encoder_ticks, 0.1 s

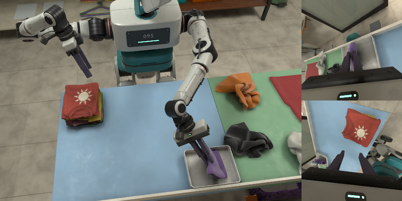R joints 145 79 -96 120 -53 101 -45, 320 -280 241, 25 30 -92, -95 -9 -29, 60. L joints 105 -2 -118 40 -102 79 -146, 728 161 99, 50 46 -73, -1 -84 -54, 11. Torso joints 211. Base. Camera 1165 -114 1115, -60 7 -80, 13 99 -1
3697,2944,960,3416,1446,3197,1536,60,3245,2022,711,2508,891,2950,391,11,211,0,0,2048

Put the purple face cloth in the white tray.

3697,2944,960,3416,1446,3197,1535,60,3222,1993,706,2479,885,2944,400,6,211,0,0,2048
